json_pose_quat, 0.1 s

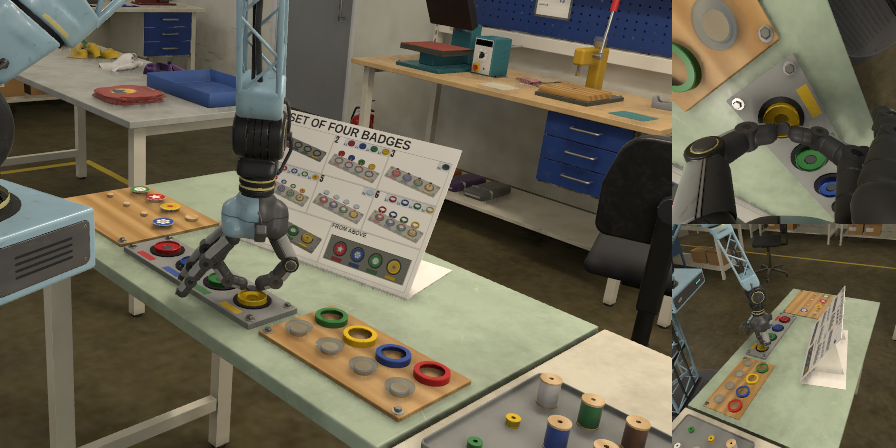R 562 -92 29, 0 1 -100, -60 80 0, 12, tips 0 -20 158, 30 116 164, 0 15 160, -30 115 164. Camera -483 -787 615, 83 43 -34, 49 -87 9
{"arm": {"position": [0.562, -0.092, 0.029], "rotation": [0.003, -0.318, 0.948, 0.004], "gripper": 0.012, "thumb": [0.000, -0.020, 0.158], "index": [0.030, 0.116, 0.164], "middle": [0.000, 0.015, 0.160], "ring": [-0.030, 0.115, 0.164]}}

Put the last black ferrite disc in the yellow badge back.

{"arm": {"position": [0.561, -0.095, 0.021], "rotation": [0.000, -0.318, 0.948, 0.000], "gripper": 0.009, "thumb": [0.000, -0.019, 0.157], "index": [0.030, 0.115, 0.164], "middle": [0.000, 0.014, 0.159]}}
